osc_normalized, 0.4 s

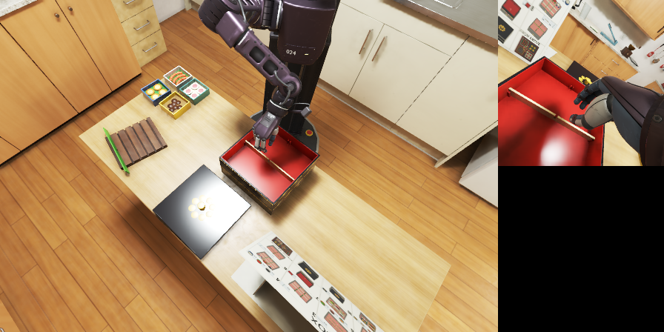R 525 -57 162, 9 7 -99, 81 -58 3, 18, tips 13 24 105, 20 54 106, 5 54 105, -8 34 55, -18 33 50. Base. Camera 976 -43 879, -46 -7 -89, -18 98 2

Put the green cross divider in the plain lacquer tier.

[0.001, 0.023, 0.000, -0.004, 0.000, 0.000, 0.55, 0.000, 0.000, 0.000, 0.000, 0.000, 0.000, 0.000, 0.000, 0.000, 0.000, 0.000, 0.000, 0.000, 0.000, 0.000, -0.001, -0.135, -0.085]
